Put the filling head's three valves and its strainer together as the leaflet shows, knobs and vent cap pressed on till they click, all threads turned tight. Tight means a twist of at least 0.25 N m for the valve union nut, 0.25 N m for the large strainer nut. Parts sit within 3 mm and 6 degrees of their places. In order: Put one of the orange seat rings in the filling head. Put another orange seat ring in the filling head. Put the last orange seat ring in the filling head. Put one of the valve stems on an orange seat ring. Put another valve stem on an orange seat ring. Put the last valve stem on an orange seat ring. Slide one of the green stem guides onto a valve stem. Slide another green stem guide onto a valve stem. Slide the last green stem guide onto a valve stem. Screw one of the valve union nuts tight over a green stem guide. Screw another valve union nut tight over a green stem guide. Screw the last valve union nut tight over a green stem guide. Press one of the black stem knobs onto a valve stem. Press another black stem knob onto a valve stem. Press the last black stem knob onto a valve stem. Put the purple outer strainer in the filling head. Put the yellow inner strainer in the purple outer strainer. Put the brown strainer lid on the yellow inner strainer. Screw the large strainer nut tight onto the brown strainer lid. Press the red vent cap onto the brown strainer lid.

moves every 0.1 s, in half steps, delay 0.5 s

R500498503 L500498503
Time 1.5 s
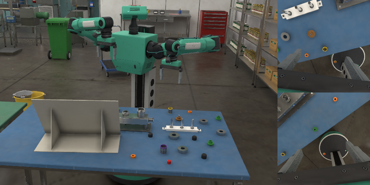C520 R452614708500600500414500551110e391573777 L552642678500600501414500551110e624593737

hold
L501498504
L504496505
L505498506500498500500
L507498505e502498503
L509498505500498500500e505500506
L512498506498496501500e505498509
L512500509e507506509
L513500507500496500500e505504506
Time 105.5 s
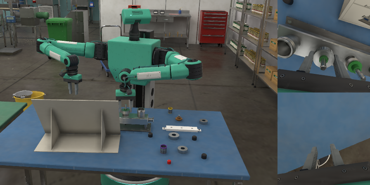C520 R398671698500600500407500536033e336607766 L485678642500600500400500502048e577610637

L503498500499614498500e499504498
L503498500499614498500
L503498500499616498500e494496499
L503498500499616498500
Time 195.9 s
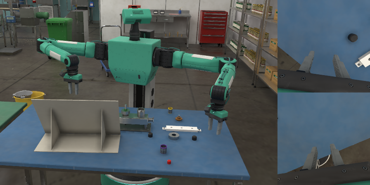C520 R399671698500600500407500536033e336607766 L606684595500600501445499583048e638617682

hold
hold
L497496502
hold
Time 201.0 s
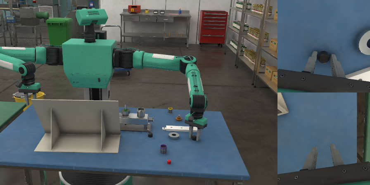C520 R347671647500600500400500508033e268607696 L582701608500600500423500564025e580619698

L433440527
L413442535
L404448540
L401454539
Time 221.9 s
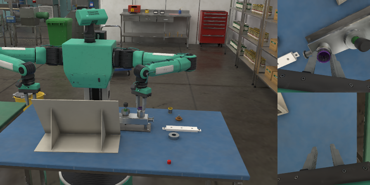C520 R347671647500600500400500508033e268607696 L508671640500600500423500564033e581615698

L500498503
L505486509
L514464517
L531464537
L554488562
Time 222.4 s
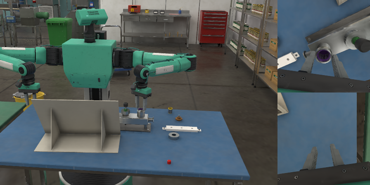C520 R347671647500600500400500508033e268607696 L508671640500600500423500564050e581615698

L569514578
L574526582
L574530582e496530638
L573532583e487532645
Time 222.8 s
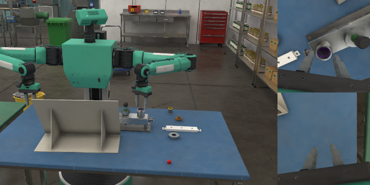C520 R347671647500600500400500508033e268607696 L509668641500600500423500564050e581615700

L570532580e476528641
L570532580e465518637
L570532580e456516631
L573532580e446508626
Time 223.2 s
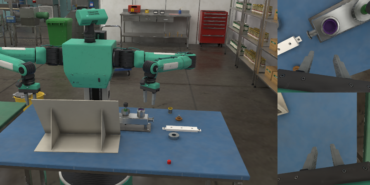C520 R347671648500600500400500508033e268607696 L522669655499600499423500564050e584619725

L572536578e441506620
L565538573e443502598
L554534559e451502574
L539528543
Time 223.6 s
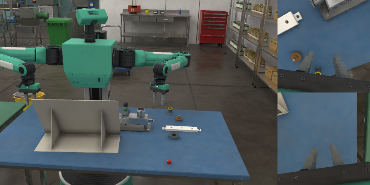C520 R347671648500600500400500508033e268607696 L537676673499600500423500564050e579625756

L523518526
L510508513
hold
hold
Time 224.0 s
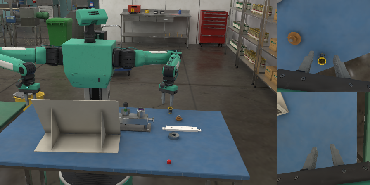C520 R347671648500600500400500508033e268608695 L552684689499600500423500564050e567627781

hold
L495512504
L492526503
L494528505e500504500
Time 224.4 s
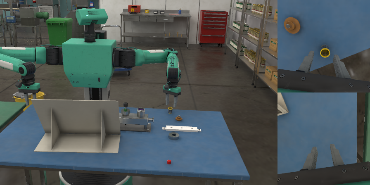C520 R347671647500600500400500508033e268607695 L558688695500600500423500564050e562626788

L497520502e500508500
L500510503
hold
hold
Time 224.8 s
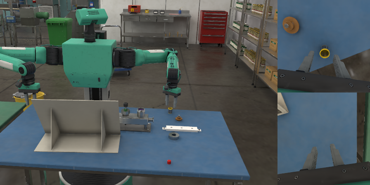C520 R347671647500600500400500508033e268607695 L558690696500600500423500564050e562626788

hold
L498498501500500500462
hold
hold
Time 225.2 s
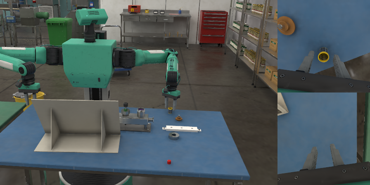C520 R347671647500600500400500508033e268607695 L557694696500600500423500564050e562627788

hold
L500490500
L495474497
L482458484e514502482
L464446464e531504455
L450442445e549500426
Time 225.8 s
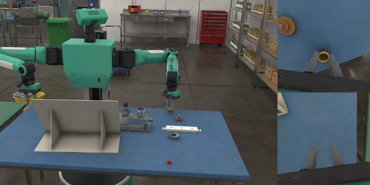C520 R347671647500600500400500508033e268607695 L557694696500600500423500564027e562627788

L441446434e558496406
L439450431e558492396
L437452433e554492387
L435452434e546490377
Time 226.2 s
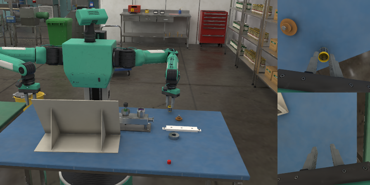C520 R347671648500600500400500508033e268607695 L555689694500600500423500564026e563627787

L436452431e540486370
L434450429
L436452431500500500500
L437454433
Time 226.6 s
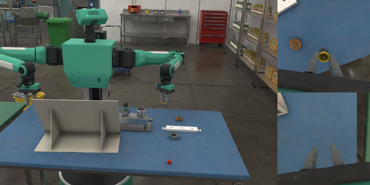C520 R347672647500600500400500508033e268607695 L544678681500600500423500564026e574626769

L436456431
L434462429
L436478431
L446492441
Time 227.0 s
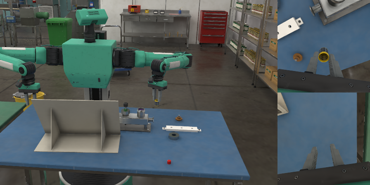C520 R347671647500600500400500508033e268607695 L530668665500600500423500564026e583623741

L459504458
L478508479e493490468
Le496492488
hold
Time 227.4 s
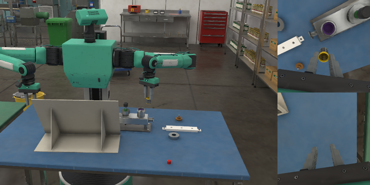C520 R347671647500600500400500508033e268607696 L517659650500600501423500564026e584617713

hold
L498498501
L498508501
L498524501
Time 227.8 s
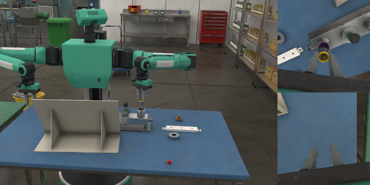C520 R347671647500600500400500508033e268607696 L508659640500600500423500564026e580613698

L498536501
L498540501
L498536501
L500530503
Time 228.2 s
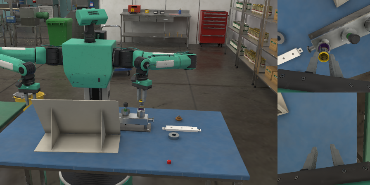C520 R347671647500600500400500508033e268607696 L508659640500600500423500564026e580613698

L500520503
hold
hold
hold
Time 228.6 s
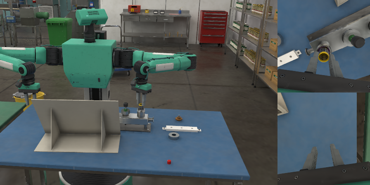C520 R347671647500600500400500508033e268607696 L508666640500600500423500564026e580614698

L498498501500500500518
hold
hold
hold
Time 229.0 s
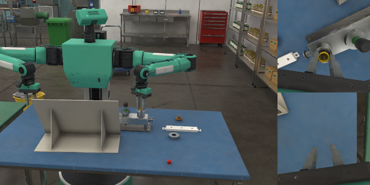C520 R347671647500600500400500508033e268607696 L508671640500600500423500564026e580615698

L507486505
L515466509
L536464520
L566482532
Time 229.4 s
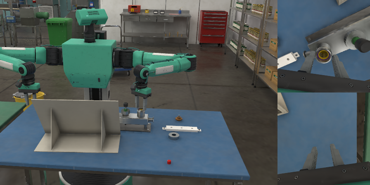C520 R347671647500600500400500508033e268607696 L508671640500600500423500564044e580615698

L586506542
L591522545
L590530544
L589532542e499520605
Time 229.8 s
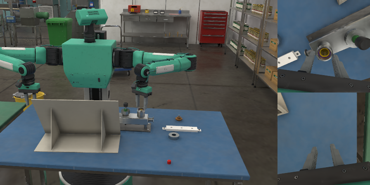C520 R347671647500600500400500508033e268607696 L509668640500600500423500564044e581615700

L589534542e495520601
L586534542e489516590
L586536542e487508584
L589536542e483506579
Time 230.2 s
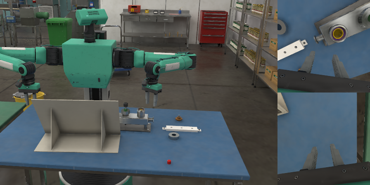C520 R347671648500600500400500508033e268607696 L525668648500600500423500564044e584618720

L582536540e483508569
L578538538
L565534531
L546526523
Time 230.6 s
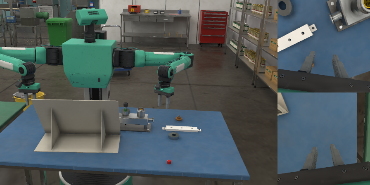C520 R347671647500600500400500508033e268607696 L544676657500600500423500564044e583622741

L525514513
L509506505
hold
hold
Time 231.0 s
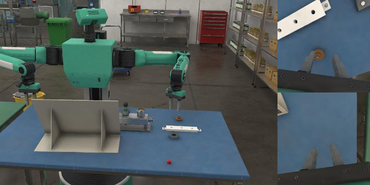C520 R347671647500600500400500508033e268607695 L562684665500600500423500564044e579623757

hold
hold
hold
L497496502
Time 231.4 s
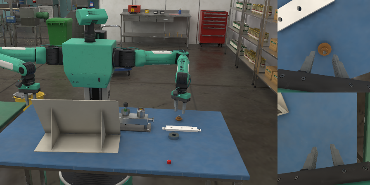C520 R347671647500600500400500508033e268607695 L569688668500600500423500564044e578623760

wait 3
L498522504498500501500
L497546505e500506497
L498550504
L498538501
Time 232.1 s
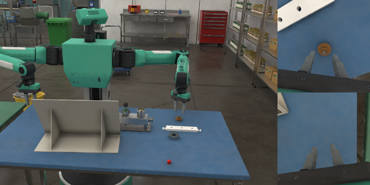C520 R347671647500600500400500508033e268607695 L568688668500600500423500564044e578622760

L500522503
hold
hold
L498496501
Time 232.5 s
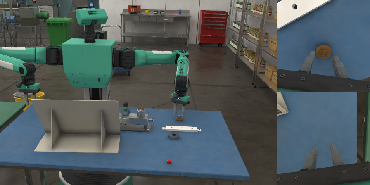C520 R347671647500600500400500508033e268607695 L568694669500600500423500564044e578623760

hold
hold
L498498501500500500464
hold
hold
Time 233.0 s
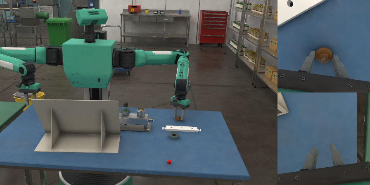C520 R347671647500600500400500508033e268607695 L568698669500600500423500564044e578623760

hold
hold
hold
L497488500
L493470498
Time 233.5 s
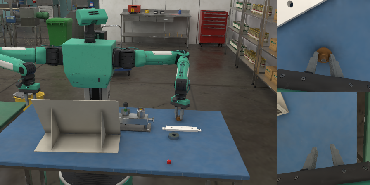C520 R347671647500600500400500508033e268607695 L568698669500600500423500564021e578623759

L475450491
L450436481e507504474
L428432470e514506456
L416436464e517500438
L412442462e518496422
L411442461500500500500e518492412
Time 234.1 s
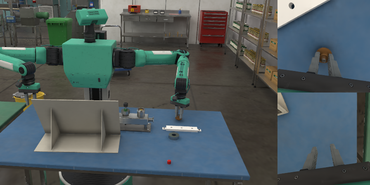C520 R347671647500600500400500508033e268607695 L568696668500600500423500564021e578622759

L411444461e516490406
L411444461
L411444461
L411444461
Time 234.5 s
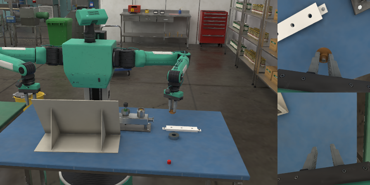C520 R347671647500600500400500508033e268607695 L554682662500600500423500564021e581623752

L409454459
L407468459
L420486466
L443500476
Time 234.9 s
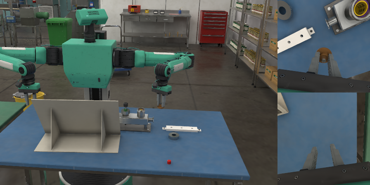C520 R347671647500600500400500508033e268607695 L535671653500600500423500564021e584621732

L467506488
L486504495
hold
hold
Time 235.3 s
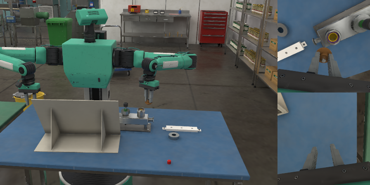C520 R347671647500600500400500508033e268607695 L516661644500600500423500564021e583616708

hold
L500518503
L501536504
L501538504
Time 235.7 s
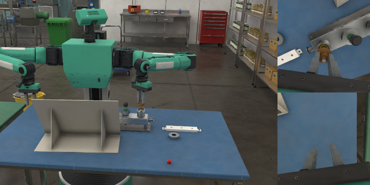C520 R347671647500600500400500508033e268607696 L508662640500600500423500564021e580614698

L500524503
L498512501
hold
hold
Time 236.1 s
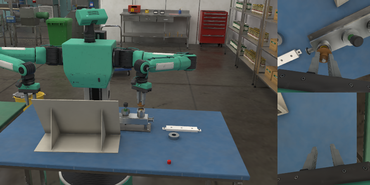C520 R347671647500600500400500508033e268607696 L508665640500600500423500564021e581614698

hold
L500498503500500500540
L500498503500500500540
L500498503500500500540
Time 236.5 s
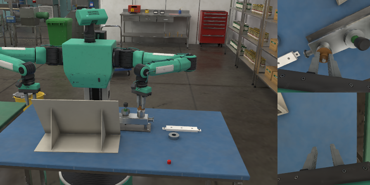C520 R347671647500600500400500508033e268607696 L508670640500600500423500564021e581616699

L500498503500500500532
hold
hold
L504486499500484500500
L512466493500458500500
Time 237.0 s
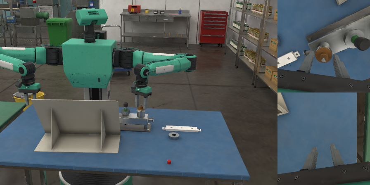C520 R347671647500600500400500508033e268607696 L508670640500600500423500564058e581616699

L529452482500436500500
L549450469500422500500e501488514
L568470460500412500500
L575498454500404500500
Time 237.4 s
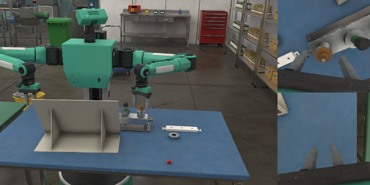C520 R347671647500600500400500508033e268607696 L508670640500600500422500563080e581616699

L574530455500400500500
L571550457500394500500
L565558459500394500500
L563564461497392500500
